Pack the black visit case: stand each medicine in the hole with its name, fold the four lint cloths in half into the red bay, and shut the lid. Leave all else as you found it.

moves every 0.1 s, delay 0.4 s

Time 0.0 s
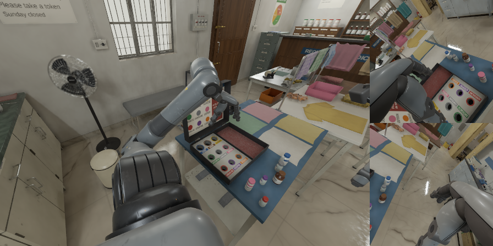C537 R595560290500600500593500536096t517487622i529606624m506607625r482607621e595535197 L539581363500600501406501465096t517513622i529394623m506393625r482393621e455596337 E569537

hold
E491501
E468504
E435507
E403510
E378513
E367514
E370514
E388512
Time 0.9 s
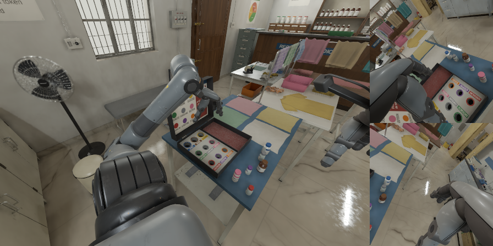C538 R583560306499600500586500551096t517487622i529606624m506607625r482607621e599535215 L516580368500600501414501450096t517513622i529394623m506393625r482393621e438596329 E559538

E418509
E453505
hold
hold
hold
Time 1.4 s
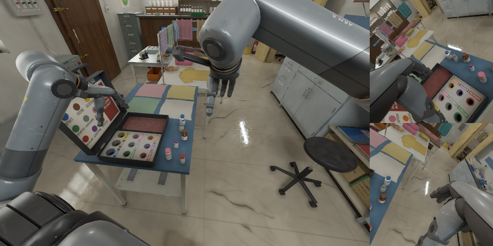C542 R517559342500600500536500593096t517487622i529606624m506607625r482607621e586533281 L426579349500600501464501407096t517513622i529394623m506393625r482393621e389595270 E521542

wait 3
E496505
E476524
E446553
E420579
E411589
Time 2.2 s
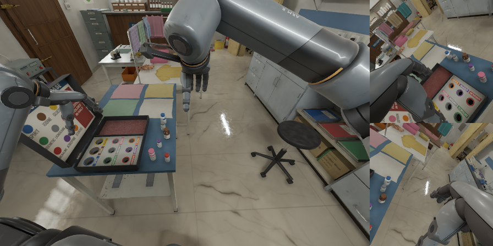C543 R504558344500600500525500597096t517487622i529606624m506607625r482607621e580533291 L412579340500600501475501403096t517513622i529394623m506393625r482393621e385594257 E514543

E425576
E453547
hold
hold
hold
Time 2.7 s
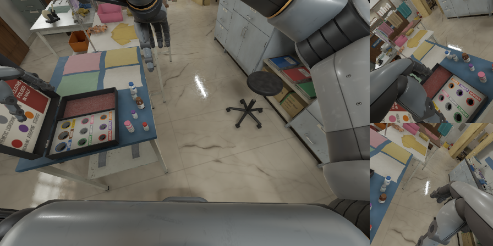C559 R471553344500600500496500600096t517487622i529606624m506607625r482607621e559528315 L385573315500600501503501400096t517513622i529394623m506393625r482393621e382589228 E498559

hold
hold
hold
E504498
E523490
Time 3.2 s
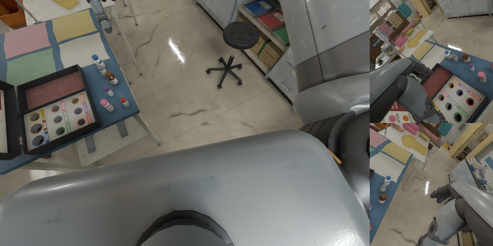C569 R453550341500600500480500598096t517487622i529606624m506607625r482607621e545525327 L373571298500600500520501402096t517513622i529394623m506393625r482393621e384587211 E488569

E553477
E587463
E612452
E624448
E619449
E599458
E565472
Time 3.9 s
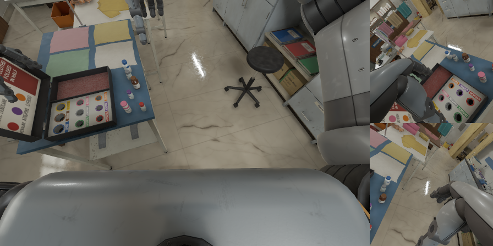C562 R481552347500600500505500600096t517487622i529606624m506607625r482607621e566527311 L392572325500600501495501400096t517513622i529394623m506393625r482393621e382588239 E503563

hold
hold
hold
hold
hold
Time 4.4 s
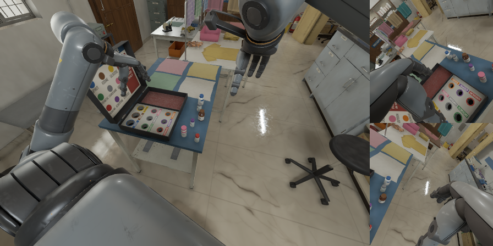C549 R542556337500600500556500583096t517487622i529606624m506607625r482607621e596531261 L455576364500600501444501417096t517513622i529394623m506393625r482393621e401592295 E534549

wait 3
Lr501513502
Lr504545493
Lr505560469
Lr503548451
Lr501522455
hold
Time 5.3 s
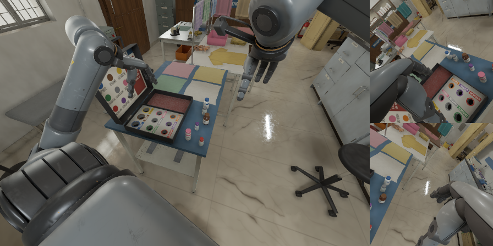C549 R544556335499600500558500581096t517487622i529606624m506607625r482607621e597531259 L458577365500600501442501419096t517513622i529394623m506393625r482396622e403592297 E535549

hold
R507501491e508496491 L508505499500499500500t500499500i500501500m500501500r500500497e494495496
R514503481e516492481 L516511497500498500500t500494502i499506501m500507500e489490493
R520503472 L523516495500497500500t500488502i499511501m500512500e492493494
R524503467 L528519495500496500500t500486501i499514501m500512500
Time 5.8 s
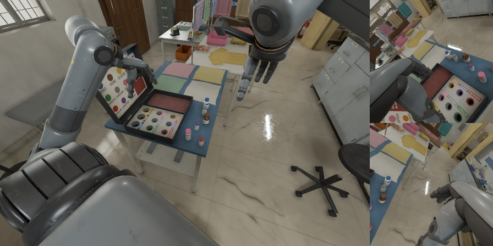C549 R544556335500600500558500581096t517487622i529606624m506607625r482607621e597531259 L458577365500600501442501419096t517513622i529394623m506393625r487460570e403592297 E535549

R526505466 L530521496500495500500t500489500i499512500m500512500
R525506467 L529521496500495499500t500491499i499511500m500512500
R521504472 L524518497500496499500t500489500i499510500m500512500e511512506
R517503476 L519514498501497500500t500494500i500502500m500502500e540544508
R516502477 L519513497501498500500t500498500i500501500m500501500e552553506
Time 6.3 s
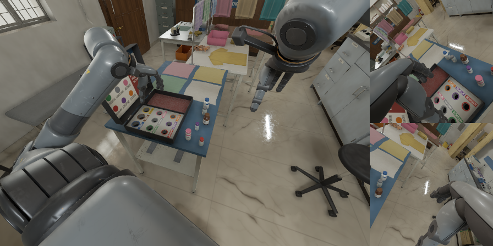C549 R552558324499600501558500581096t517487622i529606623m506607625r482607621e606530248 L467583364500600500445500416080t517502624i528406625m506404625r487460567e400589296 E535549

R520504474 L525516496500497500500i500501500m500501500e537532503
R524505469 L528520495500496500500t500489499i499507499m500507499r500500498e517513501
R525504465 L528522493500496500500t500499500i500501500m500501500r500499500
R524504465 L526523492500496500500t500496500i500502500m500502500r500500501
R524504466499501500500 L526523493500497500500t500502500i500499500r500500501
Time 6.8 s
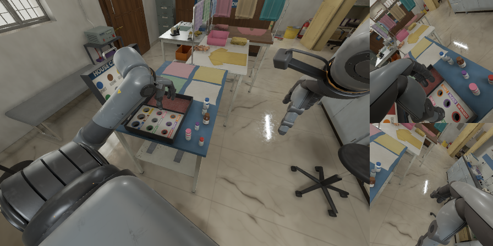C549 R564560309500600501558500581096t517487622i529606623m506607625r482607621e615533230 L480593362500600501452501413058t517490624i527416625m506415625r487460567e413603299 E535549

R524505466 L526524494500497500500
R525505466 L526524494500496499500
R525505466499500500500 L526524492500496499500
R524505466 L525523491500497500500
R523505467499500500500 L524523493500497500500
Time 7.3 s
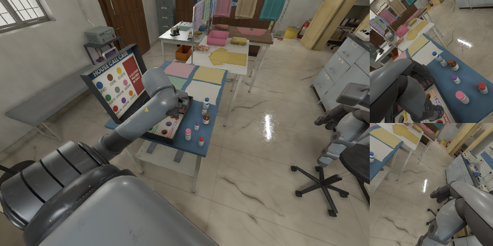C549 R577562291499600501558500581096t517487622i529606623m506607625r482607621e619534203 L496605359500600500458500409050t517486623i527420625m506420624r487460567e419607300 E535549

R523504467e434462442 L523524493500497499500
R523503467 L524524493500497499500
R519502473 L520520494500497500500
R515502482e474501482 L514513496
R509502491 L508507498
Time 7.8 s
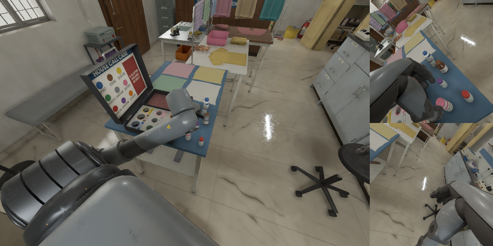C549 R590565272500600500558500581096t517487622i529606623m506607625r482607621e601522166 L510619355499600500465500406050t517486623i527420624m506420624r487460567e425610301 E535549

hold
hold
hold
hold
hold
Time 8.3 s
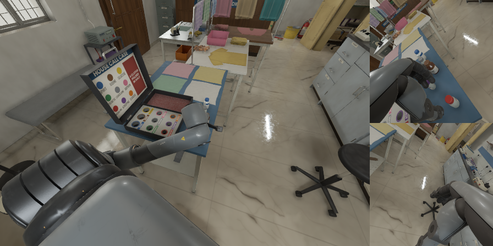C549 R599567260500600500559500581096t517487622i529606623m506607625r482607621e579516151 L519628352500600500468500405050t517486623i527420624m506420624r487460567e431613301 E535549

hold
R501500499
hold
R500500500
hold
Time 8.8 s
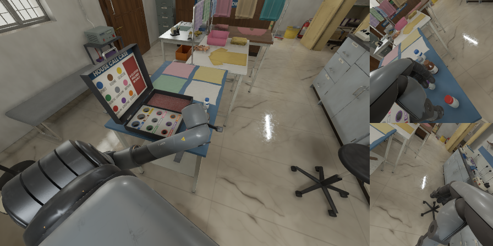C549 R599567259500600500559500581096t517487622i529606623m506607625r482607621e579516151 L519628352500600500468500405050t517486623i527420624m506420624r487460567e431613301 E535549

hold
L501507500t500495500i500504500m500504500
L501514500i500505500m500505500
L502520499t500499500i500501500m500501500
L503524499t500494500i500502500m500502500r500500499
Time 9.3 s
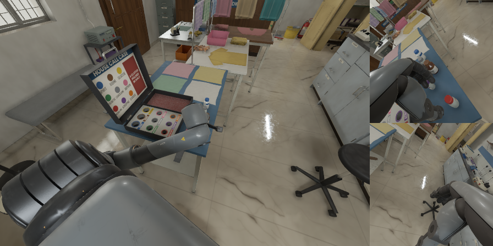C549 R600567259500600500559500581096t517487622i529606623m506607625r482607621e579516150 L519628352500600500468500405050t517486623i527420624m506420624r487460567e431613301 E535549

L503527499t500499500r500501500
L502526500t500496500i500503500m500503500r500500499
L502520500t501490499i500506500m500506499r500500497
L502512500t500501500i500501500m500500501r500500501
L501506499i500499500m500498500r500500501
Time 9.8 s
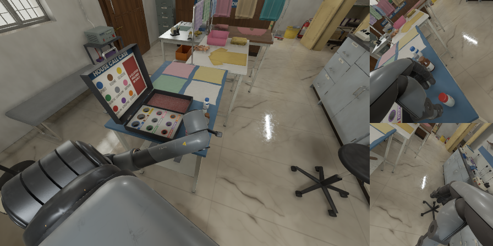C549 R600567259500600500559500581096t517487622i529606623m506607625r482607621e579516150 L520636351500600500468500405043t517483623i526423624m506423624r487460567e431614298 E535549

Lr500500502
Lm500499500
hold
Lt500497500i500502500m500502500
Lt500495500i500504500m500505500
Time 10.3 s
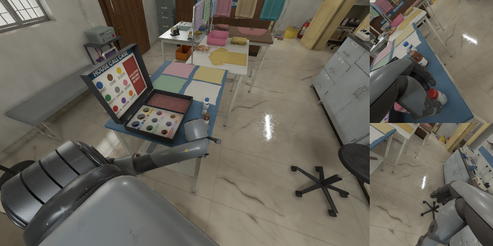C549 R600567259500600500559500581096t517487622i529606623m506607625r482607621e579516150 L521646351500600500468500405036t517479623i526427624m506426625r487460566e430615295 E535549

Li500504500m500505500
Lt500496500i500504500m500505500
Lt500497500i500504500m500505500
Lt500497500i500504500m500505500
Lt500497500i500504500m500505500
Lt500496500i500504500m500505500
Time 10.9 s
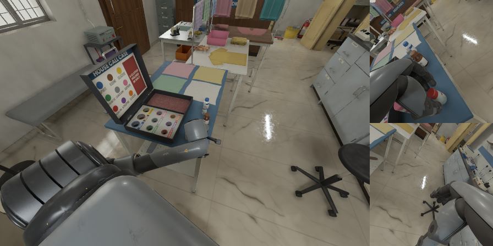C549 R600567259500600500559500581096t517487622i529606623m506607625r482607621e579516150 L521646351500600500468500405032t517477623i526429624m506429625r487460567e430615295 E535549

Li500504500m500505500
Lt500496500i500504500m500505500
Lt500496500i500504500m500503500
Lt500501500i500504500m500500499
Lt500499500i500501500m500502499
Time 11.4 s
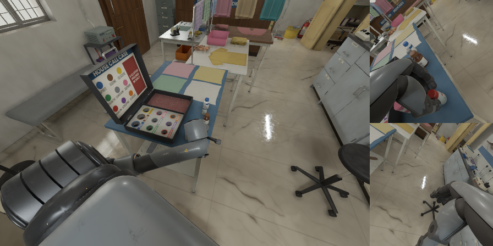C549 R600567259500600500559500581096t517487622i529606623m506607625r482607621e579516150 L521646351500600500468500405021t517473623i525435624m506437625r487460567e430615295 E535549

Lt500494498i500501499m500504498r500500499
Lt501489498i500502499m500505499r500500497
Li500503499
Lt500492498m500505498r500500497
Li500504499r500500497
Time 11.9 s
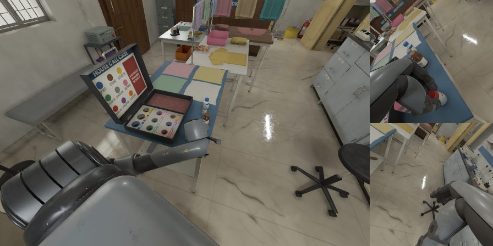C549 R600567259500600500559500581096t517487622i529606623m506607625r482607621e579516150 L521646351500600500468500405017t517472624i525439625m506439625r487460567e430615295 E535549

Lr500500497
hold
Lr500500497
L500498500
L500489500e500498505
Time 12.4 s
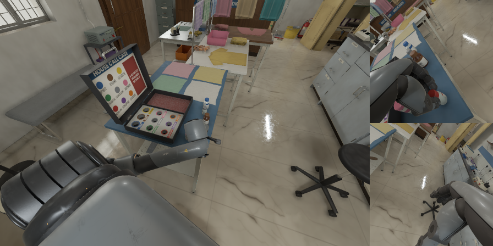C549 R600567259500600500559500581096t517487622i529606623m506607625r482607621e579516150 L521646351500600500468500405014t517470624i525439624m506440625r487460563e430615295 E535549

L500478500r500499498e501497508
L500468500e504497510
L499461501
L493461502t501491498r500499499
L486465505500499500500m500506498
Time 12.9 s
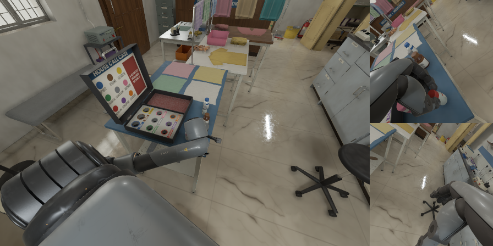C549 R600567259500600500559500581096t517487622i529606623m506607625r482607621e579516150 L521642351500600500468500405014t517470623i525439624m506440625r487460559e430615296 E535549

L475477508500498500500t501490498i500504499r500498499
L466489510500497500500
L461496511500496500500
L460499512500496501500t500490497i500505498
L461500512500497501500t500489497m500507497
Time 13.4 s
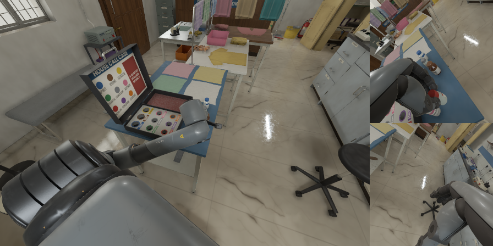C549 R600567259500600500559500581096t517487622i529606623m506607625r482607621e579516150 L516623353500600501469501405014t517470623i525439624m506440625r487458557e431613301 E535549

L461500512500497500500e476491482
L461500512500497500500e477491482
L461501511500497500500
L461502511500496500500
L462505511500495501500
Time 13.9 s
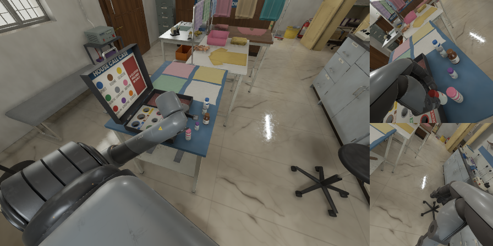C549 R600567259500600500559500581096t517487622i529606623m506607625r482607621e579516150 L495622359500600500475500403014t517469624i525439624m506440625r486457556e419610293 E535549

L471516509500496501500
L482527506500497500500
L491526503501497500500
L497519500
L500509500
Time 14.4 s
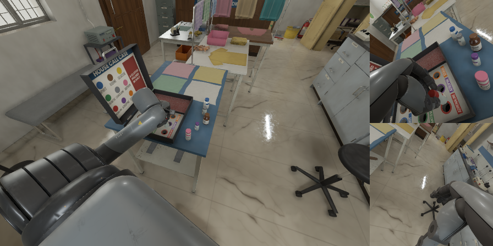C549 R600567259500600500559500581096t517487622i529606623m506607625r482607621e579516150 L474624366500600500482500402014t517469624i525439624m506440625r486457556e409607283 E535549

L501502500
hold
hold
L500503500
L500505500
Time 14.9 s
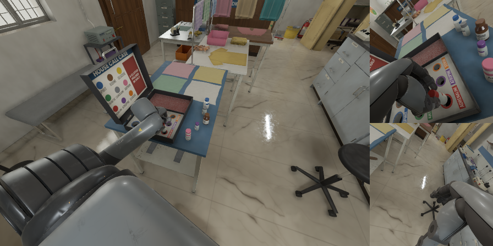C549 R600567259500600500559500581096t517487622i529606623m506607625r482607621e579516150 L470634367500600500485500401014t517469624i525439624m506440625r486457556e408607276 E535549

L500507499
L500509499
L500510500
L500509500
L500507500
L500504500
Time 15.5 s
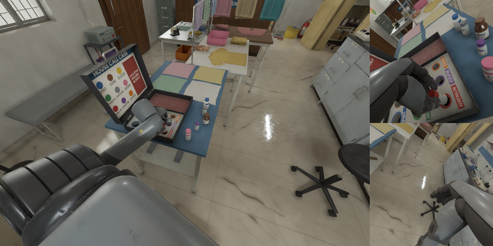C549 R600567259500600500559500581096t517487622i529606623m506607625r482607621e579516150 L470636367500600500485500401014t517469624i525439624m506440625r486457556e408608276 E535549

L500502500
hold
hold
hold
L500502500
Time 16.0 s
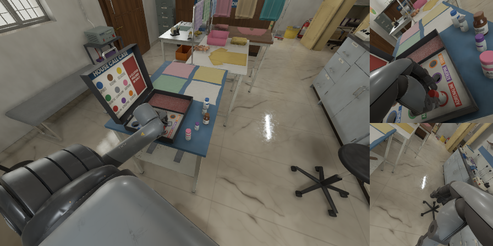C549 R600567259500600500559500581096t517487622i529606623m506607625r482607621e579516150 L470640367500600500485500401014t517469624i525439624m506440625r486457556e409608274 E535549

L500505500
L500508500
L500509500
L500507501
L500504500
hold
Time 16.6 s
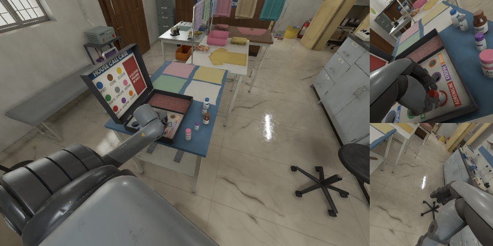C549 R600567259500600500559500581096t517487622i529606623m506607625r482607621e579516150 L470641367500600500485500401014t517469624i525439624m506440625r486457556e409609274 E535549

hold
hold
Lt501494499i500502500m500504499
L500503500t500501500i500501500m500501500
Li500499500m500499500
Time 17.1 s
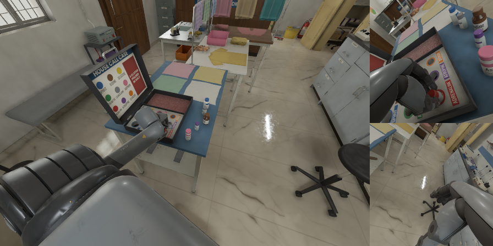C549 R600567259500600500559500581096t517487622i529606623m506607625r482607621e579516151 L471644367500600501485501401013t517469624i525439624m506440625r486457556e409609274 E535549

Lt500502500i500498500m500498500
Lt500502500i500498500m500497500
Lt500503500i500497500m500497500
Lt500507500i501492500m500490500r500502504
L500499500i501492500m500492499r500501505
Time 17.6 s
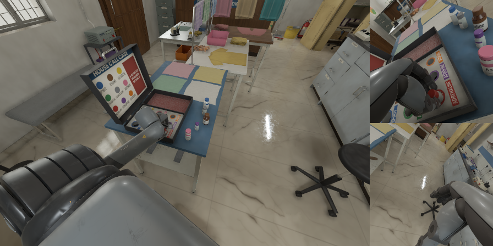C549 R600567259500600500559500581096t517487622i529606623m506607625r482607621e579516151 L471644367500600501485501401016t517471624i525438624m506439625r486457556e409609273 E535549

Lt500504500r500501505
Li500498500r500501505
Lr500501505
Lr500501504
hold
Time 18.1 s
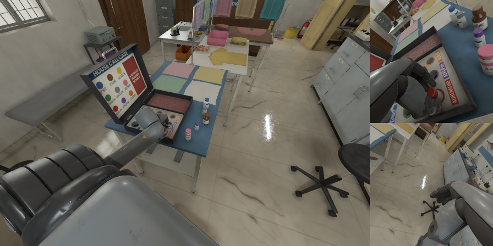C549 R600567259500600500559500581096t517487622i529606623m506607625r482607621e579516150 L471645367500600500485500401032t517478624i526429624m506429625r487458560e409609273 E535549

hold
L500491500t500503500i500497500m500497500r500500501
L500481500e496496507
L503472501e497496512
L507469502e501498517
L518478504499501500500e507500522
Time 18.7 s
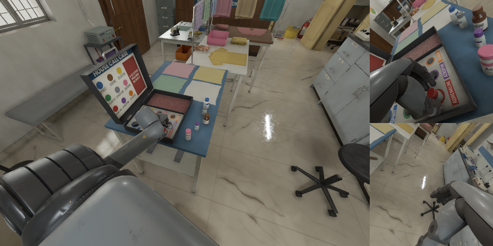C549 R600567259500600500559500581096t517487622i529606623m506607625r482607621e579516150 L471645367500600500485500401034t517478624i526428624m506428624r487459566e409609273 E535549

L528488507499503500500e513503527
L533496509500504501500
L535499510500504500500
L535500509500504500500
L535500508500504500500
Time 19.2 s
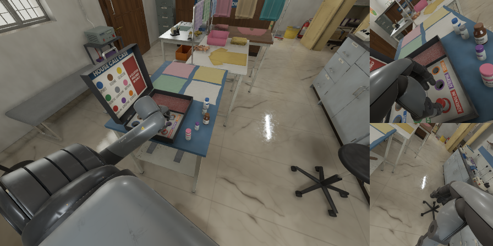C549 R600567259500600500559500581096t517487622i529606623m506607625r482607621e579516151 L475632368500600500485500401039t517481624i526425624m506426624r487459567e410608281 E535549

L535500509501504500500
L535500509500504499500
L535500509500504499500
L534501509500504500500
L531507508500504500500
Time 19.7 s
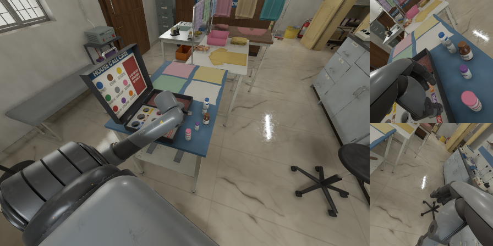C549 R600567259500600500559500581096t517487622i529606623m506607625r482607621e579516150 L494631373499600500477500403039t517481624i526425624m506426624r487459567e421610295 E535549

L526515506501503499500
L515525503
L505531501
L500527500
L500518500
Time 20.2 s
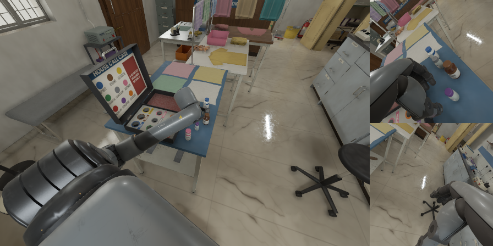C549 R600567259500600500559500581096t517487622i529606623m506607625r482607621e579516150 L513632378499600499470499405039t517481624i526425624m506426624r487459567e434611306 E535549

L500508500500500500500
hold
hold
L499500500
hold
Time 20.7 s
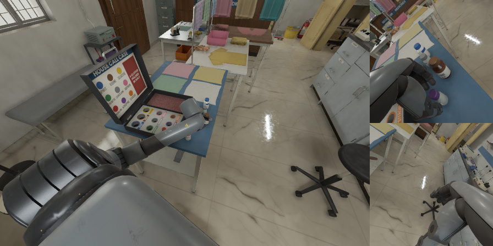C549 R600567259500600500559500581096t517487622i529606623m506607625r482607621e579516150 L517645379500600500469500405039t517481624i526425624m506426624r487459567e436613304 E535549

hold
L500500501t500493500i500505500m500505500
L500500502
hold
Lt500495500i500504500m500505500
Lt500496500i500504500
